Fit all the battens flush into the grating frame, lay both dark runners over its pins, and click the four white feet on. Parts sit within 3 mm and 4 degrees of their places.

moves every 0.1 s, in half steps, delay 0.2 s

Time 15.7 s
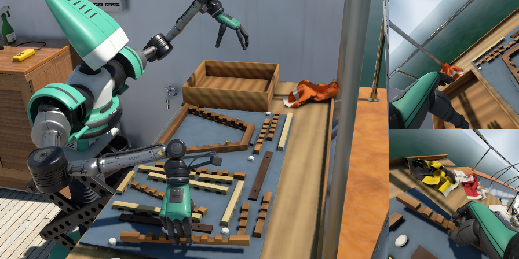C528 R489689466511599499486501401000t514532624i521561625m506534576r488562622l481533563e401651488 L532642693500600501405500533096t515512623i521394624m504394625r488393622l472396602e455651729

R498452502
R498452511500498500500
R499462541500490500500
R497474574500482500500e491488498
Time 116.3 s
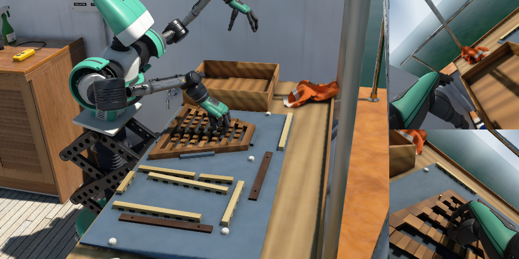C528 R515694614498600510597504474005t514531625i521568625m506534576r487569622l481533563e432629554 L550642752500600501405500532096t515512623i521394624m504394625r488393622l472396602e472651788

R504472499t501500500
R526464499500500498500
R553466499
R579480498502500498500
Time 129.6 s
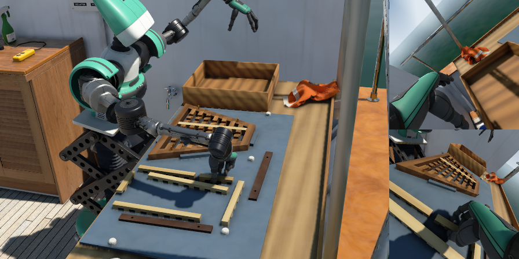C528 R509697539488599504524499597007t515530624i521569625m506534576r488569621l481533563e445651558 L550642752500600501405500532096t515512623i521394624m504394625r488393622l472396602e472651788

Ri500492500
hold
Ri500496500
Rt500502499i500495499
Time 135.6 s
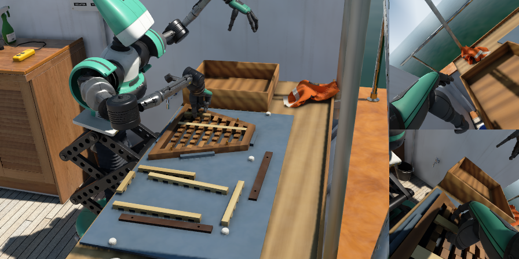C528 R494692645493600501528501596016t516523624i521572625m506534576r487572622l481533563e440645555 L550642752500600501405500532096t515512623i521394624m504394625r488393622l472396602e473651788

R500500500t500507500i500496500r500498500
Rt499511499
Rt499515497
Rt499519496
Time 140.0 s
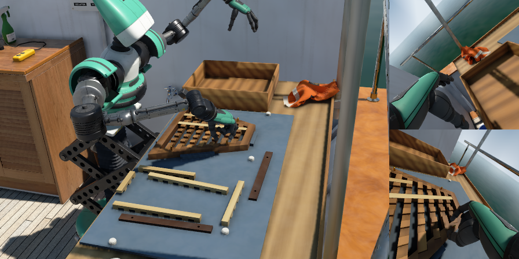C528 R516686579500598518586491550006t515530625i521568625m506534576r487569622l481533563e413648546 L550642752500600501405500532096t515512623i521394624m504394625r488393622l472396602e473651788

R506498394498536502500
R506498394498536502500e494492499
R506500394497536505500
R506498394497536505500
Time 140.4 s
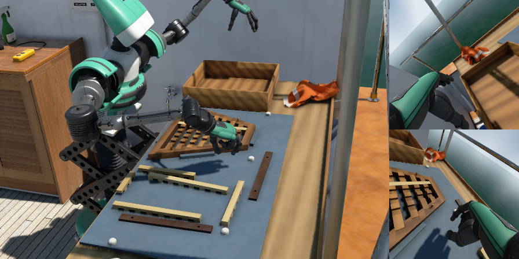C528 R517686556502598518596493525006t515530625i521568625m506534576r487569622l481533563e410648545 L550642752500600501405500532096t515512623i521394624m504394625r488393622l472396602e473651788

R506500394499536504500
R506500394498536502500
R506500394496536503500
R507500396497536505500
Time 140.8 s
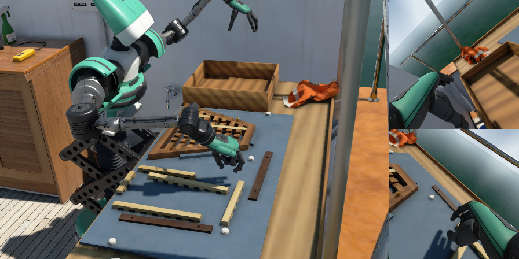C528 R519686533504599517600496499006t515530625i521568625m506534576r487569622l481533563e412647546 L550642752500600501405500532096t515512623i521394624m504394625r488393622l472396602e472651788

R506504405499534504500e532490508
R505510417498530502500
R505520444496520501500
R503530475
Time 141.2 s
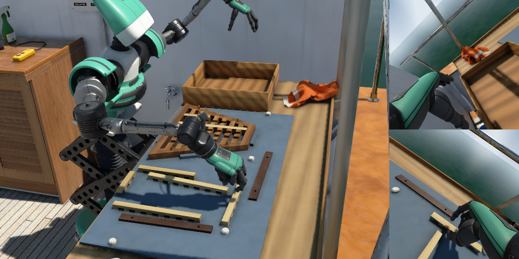C528 R520687512505599515597499474006t515530625i521568625m506534576r487569622l481533563e419646547 L550642752500600501405500532096t515512623i521394624m504394625r488393622l472396602e472651788

R501522494498502500500
R500506500
hold
hold
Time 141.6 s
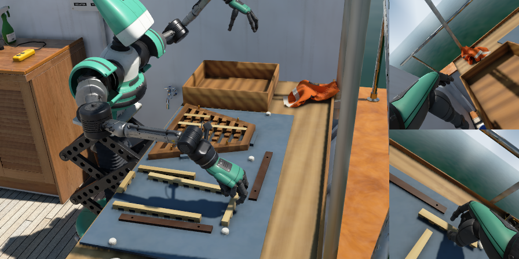C528 R521691509505599514595500470006t515530625i521568625m506534576r487569622l481533563e420647547 L550642752500600501405500532096t515512623i521394624m504394625r488393622l472396602e472651788

hold
R502510502
R504522501
R504526501
R502520502500498498500
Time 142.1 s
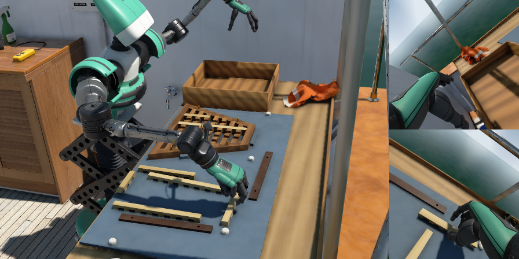C528 R521693509505599514595500470006t515530625i521568625m506534576r487569622l481533563e421648547 L549642752500600501405500532096t515512623i521394624m504394625r488393622l472396602e472651788

R500512502
hold
hold
hold
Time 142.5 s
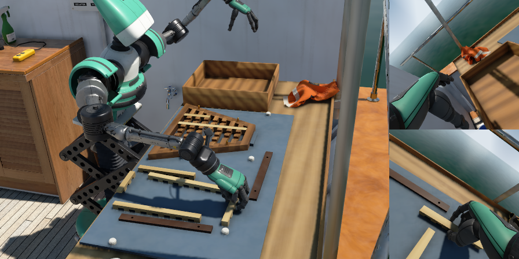C528 R521697509505599514596499471006t515530625i521568625m506534576r487569622l481533563e421649547 L549642752500600501405500532096t515512623i521394624m504394625r488393622l472396602e472651788

hold
Rt500503500i500492500r500493500
hold
Rt500502500
Ri499497500
Rt500503499i499496499
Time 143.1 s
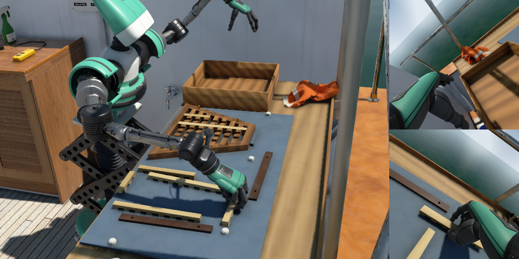C528 R522697509506599514596499471002t515532625i521563626m506534576r487563622l481533563e421649547 L549642752500600501405500532096t515512623i521394624m504394625r488393622l472396602e472651788

Rt501504499i499494499
Rt501506498
Rt501507498i500494498
Rt502508498
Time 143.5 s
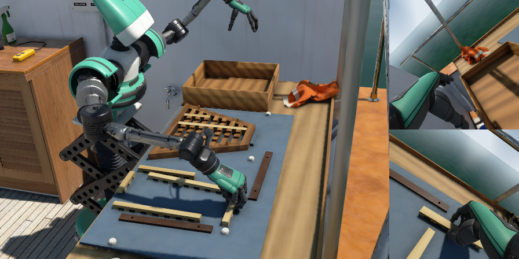C528 R522697509506599514596499471001t515531625i520561626m506534576r487562622l481533563e421649547 L550642752500600501405500532096t515512623i521394624m504394625r488393622l472396602e472651788

hold
hold
R498482500
R498464500
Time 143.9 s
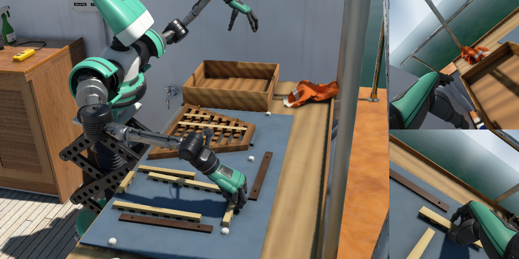C528 R522697509505599514596499471001t515532624i521561625m506534576r487562622l481533563e421649547 L550642752500600501405500532096t515512623i521394624m504394625r488393622l472396602e472651788

R500456500
R500456502
R496452511500494500500
R491454524500488500500
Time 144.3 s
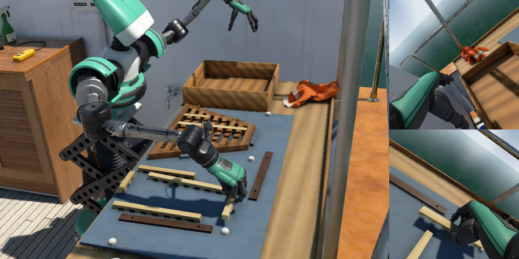C528 R521688509506599514596499471001t515532624i521561625m506534576r487562622l481533563e421647547 L549642752500600501405500532096t515512623i521394624m504394625r488393622l472396602e472651788

R485470544500478500500
R479488564500468500500
R476498572500464500500e462498494
R476500572498462498500
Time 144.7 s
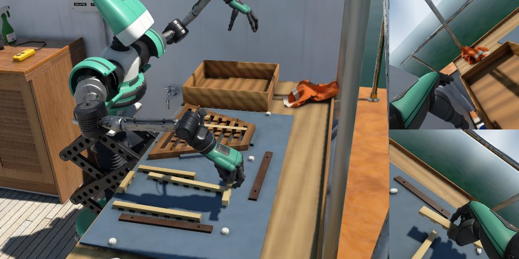C528 R518682518504599514599498486001t515532624i521561625m506534576r487562622l481533563e416646546 L549642752500600501405500532096t515512623i521394624m504394625r488393622l472396602e472651788

R476500572500462498500
R475500575500462500500
R475500575500462500500
R475500575500462500500
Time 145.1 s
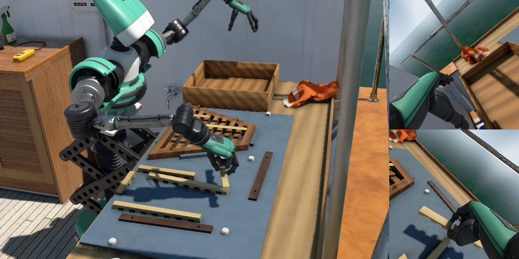C528 R513682534501599512599497514001t515532624i521561625m506534576r487562622l481533563e409646545 L550642752500600501405500532096t515512623i521394624m504394625r488393622l472396602e473651788

R477500574500462500500
R477500574500462500500
R477500574500462500500
R476498572500464498500
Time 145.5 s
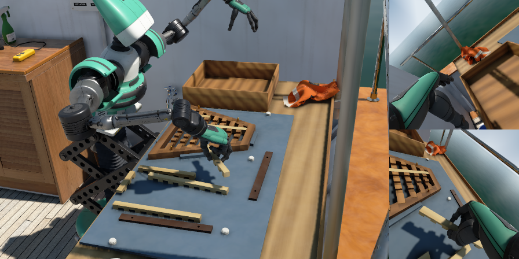C528 R508682550498599511591497541001t515532624i521561625m506534576r487562622l481533563e406647545 L549642752500600501405500532096t515512623i521394624m504394625r488393622l472396602e473651788

R476498572500464498500
R474500573500462500500
R477500574498462500500e502494500
R477498574498462500500
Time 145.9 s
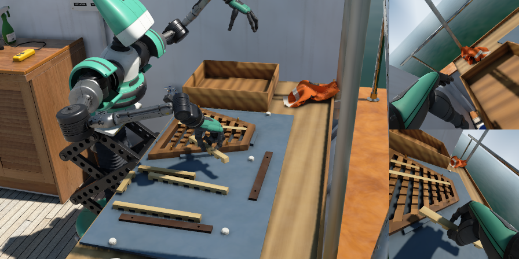C528 R502682566496600509576497565001t515532624i521561625m506534576r487562622l481533563e405648545 L549642752500600501405500532096t515512623i521394624m504394625r488393622l472396602e473651788

R477498574500464500500
R476498572500464498500
R474500573500462498500
R476500572500464500500
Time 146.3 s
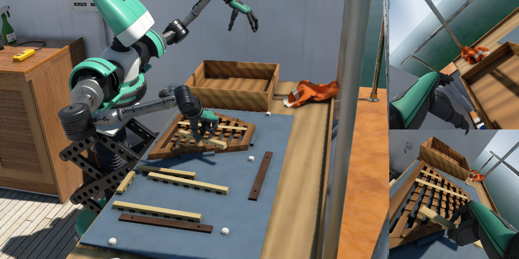C528 R497682582495600506556498583001t515532624i521561625m506534576r487562622l481533563e406647545 L550642752500600501405500532096t515512623i521394624m504394625r488393622l472396602e473651788

R480500568498466500500
R480504559498470500500
R486516540500480500500
R494528518
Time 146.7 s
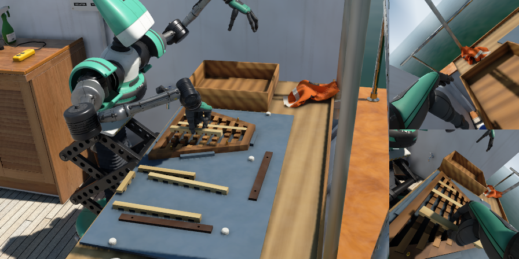C528 R492683596494600503533499595001t515532624i521561625m506534576r487562622l481533563e411647546 L550642752500600501405500532096t515512623i521394624m504394625r488393622l472396602e473651788

R499522504502498500500
hold
hold
hold
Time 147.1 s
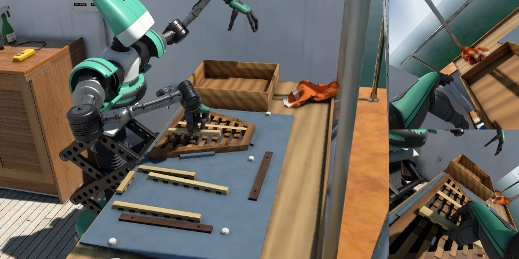C528 R491687598494600503529498596001t515532624i521561625m506534576r487562622l481533563e412648546 L550642752500600501405500532096t515512623i521394624m504394625r488393622l472396602e473651788

R498504500
R500508500
R500510500502498500500
R500510500
R500508500
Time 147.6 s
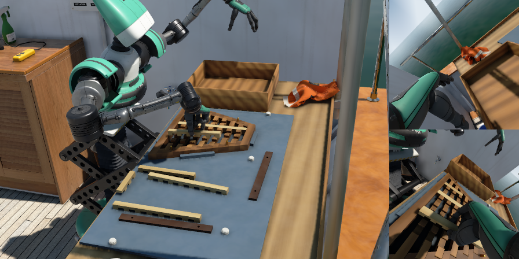C528 R491688599494600504528498596001t515532624i521561625m506534576r487562622l481533563e412649546 L549642752500600501405500532096t515512623i521394624m504394625r488393622l472396602e473651788

R500506500500500498500
R500506500
R500506500
R500504500
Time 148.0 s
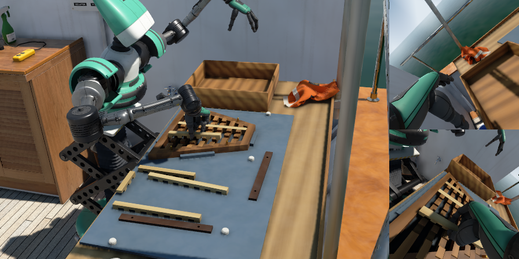C528 R492690599495600504528497596001t515532624i521561625m506534576r487562622l481533563e411649545 L549642752500600501405500532096t515512623i521394624m504394625r488393622l472396602e473651788

R500504500
R498506500
hold
R500502500
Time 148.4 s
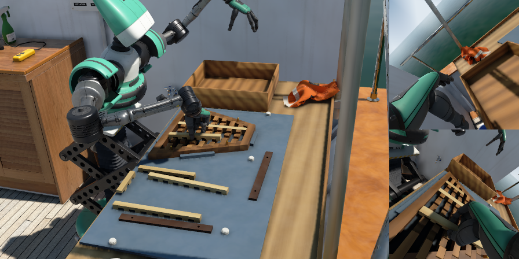C528 R491691599495600504528497596001t515532624i521561625m506534576r487562622l481533563e411649545 L550642752500600501405500532096t515512623i521394624m504394625r488393622l472396602e473651788

hold
hold
hold
Rt500495500i500510500r500510500
Rt499493500i500510499r501512499
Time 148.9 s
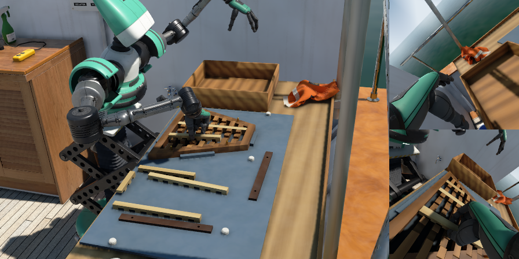C528 R492692599495600504528497596001t515532624i521561626m506534576r487562622l481533563e411650545 L550642752500600501405500532096t515512623i521394624m504394625r488393622l472396602e473651788

Rt499491500i499510499r500510500
Rt500499500i500503500r500501500
Rt500503500i500499501r500497500
Rt501505500i501497501r500496500
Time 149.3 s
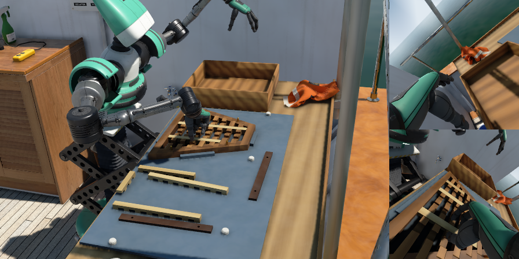C528 R492691599495600504528497596013t514525624i520572625m506534576r488573622l481533563e411650545 L550642752500600501405500532096t515512623i521394624m504394625r488393622l472396602e473651788

Rt500503500
hold
Ri500499500
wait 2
R500484500e500488500
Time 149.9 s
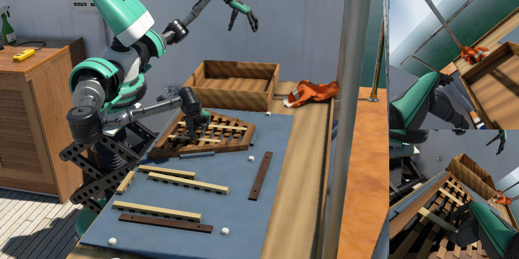C528 R492691599495600504528497596007t515530624i521569626m506534576r488569622l481533563e411650545 L549642752500600501405500532096t515512623i521394624m504394625r488393622l472396602e473651788

R497470496500502500500
R482472483500514502500
R466482466500526502500
R458490456502534502500
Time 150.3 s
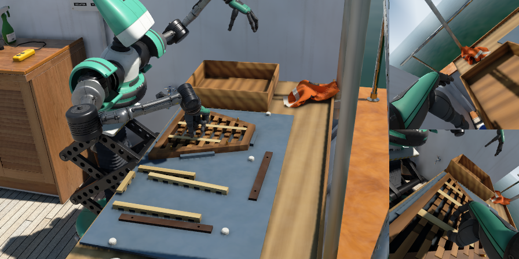C528 R490687597495600504532498595007t515530624i521569626m506534576r488569622l481533563e409648545 L550642752500600501405500532096t515512623i521394624m504394625r488393622l472396602e473651788

R455496452502536502500
R455500450502536502500
R455500450502536502500
R453500451500538502500
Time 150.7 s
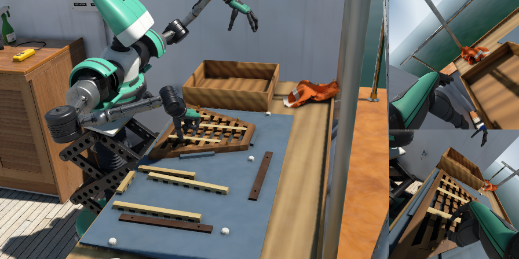C528 R481686587496600507555497583007t515530624i521569626m506534576r488569622l481533563e391649546 L549642752500600501405500532096t515512623i521394624m504394625r488393622l472396602e473651788

R453500451500538502500
R455498450502538502500
R455498450502536502500
R453500451501536504500
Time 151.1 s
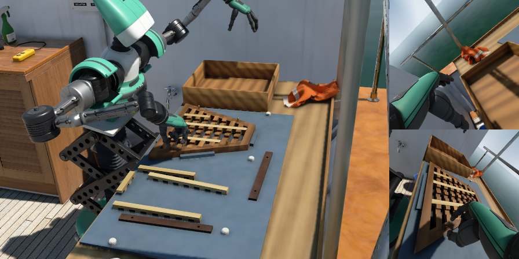C528 R471686576497600510577496564007t515530624i521569626m506534576r488569622l481533563e373649551 L549642752500600501405500532096t515512623i521394624m504394625r488393622l472396602e473651788

R453500451501538504500
R455500452502538502500e443510539
R455500450502536502500e445510540 Le500500500
R453498451500536502500
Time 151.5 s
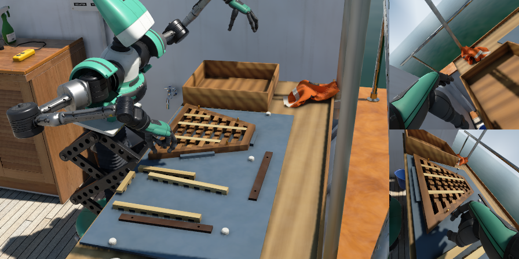C528 R461686565498599512592497540007t515530624i521568626m506534576r488569622l481533563e359650560 L550642752500600501405500532096t515512623i521394624m504394625r488393622l472396602e472651788

R453502451501538504500
R455498452500538502500
R455500450500536502500
R453498451500536502500
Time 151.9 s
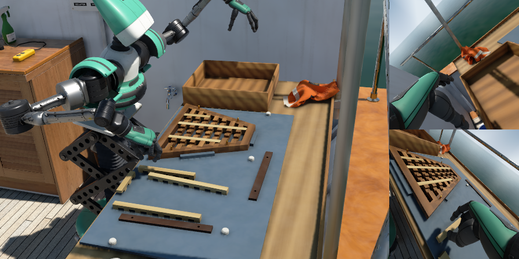C528 R451686554501599513599498513007t515530624i521568626m506534576r488569622l481533563e348650569 L550642752500600501405500532096t515512623i521394624m504394625r488393622l472396602e473651788

R455500450502536502500e471502537
R458502456502534502500
R463506461500530502500
R474518473500522502500
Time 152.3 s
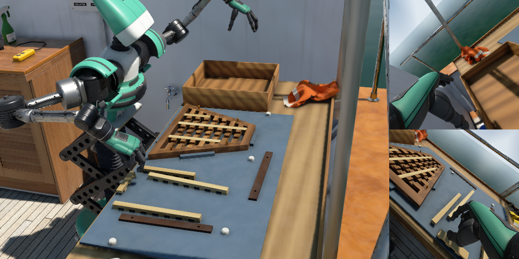C528 R442686544503599514599499486007t515530624i521568626m506534576r488569622l481533563e342650577 L549642752500600501405500532096t515512623i521394624m504394625r488393622l472396602e473651788

R487530486500512502500
R495522495
hold
hold
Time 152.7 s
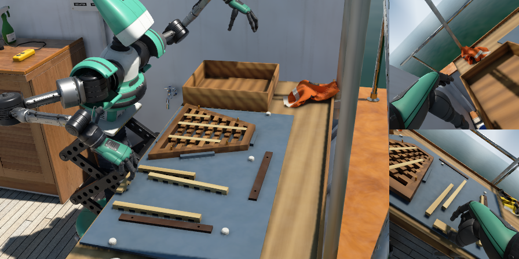C528 R438691540504599514597500476007t515530624i521568626m506534576r488569622l481533563e340649580 L549642752500600501405500532096t515512623i521394624m504394625r488393622l472396602e473651788

hold
R499510496498498498500
R499524494
R499528494
R500524498
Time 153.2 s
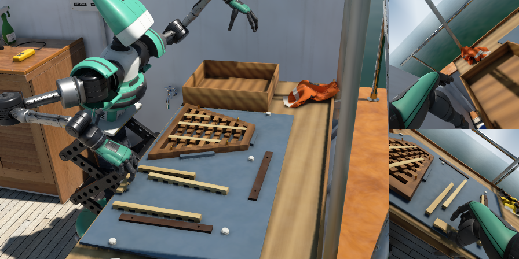C528 R438692540504599513597499476007t515530624i521568626m506534576r488569622l481533563e340649580 L549642752500600501405500532096t515512623i521394624m504394625r488393622l472396602e473651788

hold
R498504502
hold
R500500500
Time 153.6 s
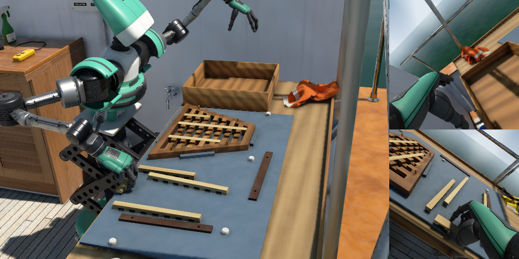C528 R438697539504599513597499476007t515530624i521568626m506534576r488569622l481533563e340649580 L549642752500600501405500532096t515512623i521394624m504394625r488393622l472396602e473651788

Rt500503500i500494500r500493500
Ri500492500r500492500
hold
hold
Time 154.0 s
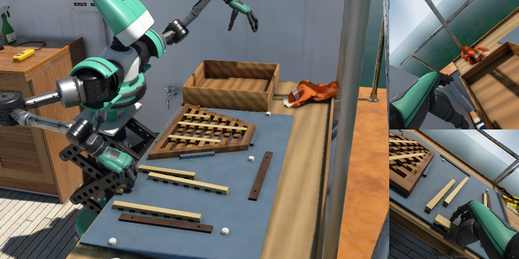C528 R438697539504599513597499476002t515532624i521564626m506534576r488564622l481533563e340649580 L549642752500600501405500532096t515512623i521394624m504394625r488393622l472396602e473651788

Rt500502500i499496499
Rt501504499i499495498
Rt501505499i499494497
Rt501507498
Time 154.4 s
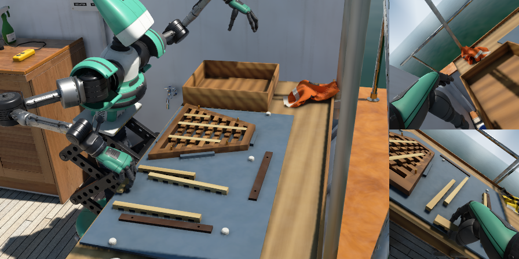C528 R438697539504599513597499476002t515531625i521561626m506534576r488562622l481533563e340649580 L549642752500600501405500532096t515512623i521394624m504394625r488393622l472396602e473651788

Rt501508498
Rt501509498i501495499
hold
hold
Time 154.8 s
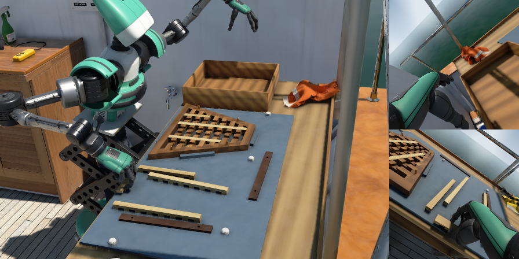C528 R438697539504599513597499476001t515532625i521561625m506534576r488562622l481533563e340649580 L549642752500600501405500532096t515512623i521394624m504394625r488393622l472396602e473651788

hold
R500482500
R500464500e500504500
R500454500
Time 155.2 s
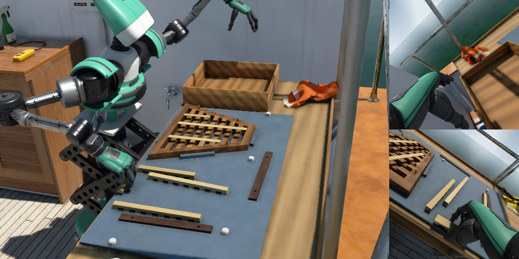C528 R438695539504599513597499476000t515533625i522562625m506534576r488562622l481533563e340649580 L549642752500600501405500532096t515512623i521394624m504394625r488393622l472396602e473651788

R502454502500498500500
R508456511500490500500
R517462523500480498500
R528476535498472498500
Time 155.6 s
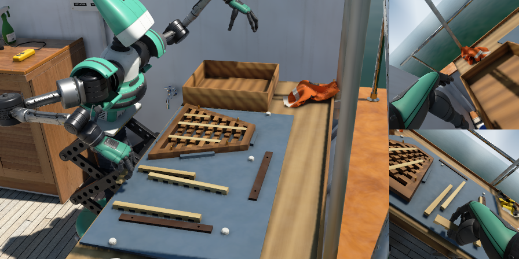C528 R439686540504599513598499479000t515533625i522562625m506534576r488562622l481533563e341649579 L549642752500600501405500532096t515512623i521394624m504394625r488393622l472396602e473651788

R533492542498466500500
R537498547498462500500
R537500547498460498500
R537500547500462498500
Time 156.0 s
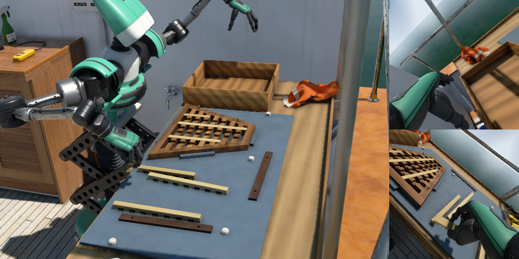C528 R445683549501599512600498504000t515533625i522562625m506534576r488562622l481533563e345650573 L549642752500600501405500532096t515512623i521394624m504394625r488393622l472396602e473651788

R534500546500462500500e533508462
R534500546498462500500
R537498547498462498500
R537500547500462498500
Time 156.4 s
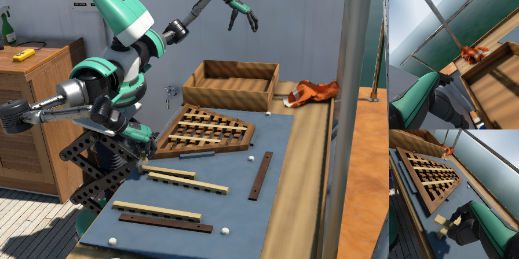C528 R453683559498599510595498532000t515533625i522562625m506534576r488562622l481533563e352651565 L549642752500600501405500532096t515512623i521394624m504394625r488393622l472396602e473651788

R537500547498462498500
R537500547498462498500
R534498546498462498500
R534498546498462500500
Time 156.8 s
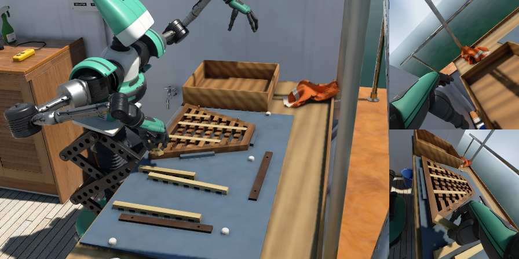C528 R461683569497600508582498558000t515533625i522562625m506534576r488562622l481533563e362650557 L549642752500600501405500532096t515512623i521394624m504394625r488393622l472396602e473651788

R537498547500462500500
R537500547500462498500
R534500546498464498500
R535500548498464498500
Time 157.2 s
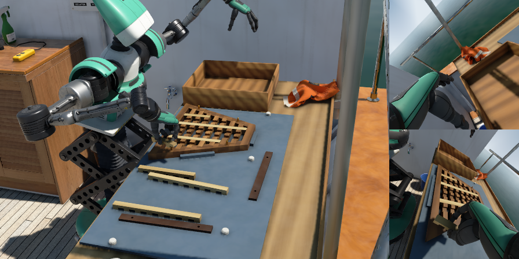C528 R468683580495600505562499579000t515533625i522562625m506534576r488562622l481533563e376649550 L550642752500600501405500532096t515512623i521394624m504394625r488393622l472396602e473651788

R535500548498462498500
R534500544498464498500
R529504539498470500500
R518516525500480500500
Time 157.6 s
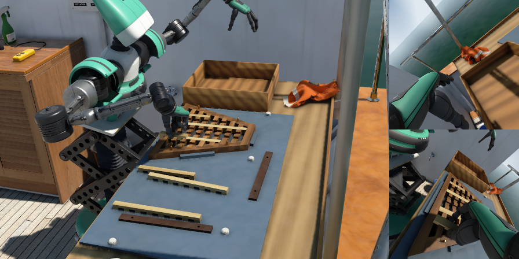C528 R476683590495600502538500593000t515533625i522562625m506534576r488562622l481533563e392648546 L550642752500600501405500532096t515512623i521394624m504394625r488393622l472396602e473651788

R508528511500490500500
R502522502
hold
R498500500
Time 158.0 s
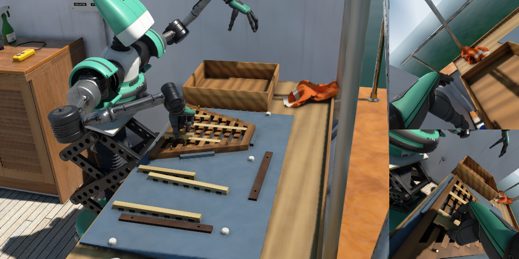C528 R478687593494600501528501596000t515533625i522562625m506534576r488562622l481533563e398649545 L550642752500600501405500532096t515512623i521394624m504394625r488393622l472396602e473651788

hold
hold
R500504500
R500508500498500500500
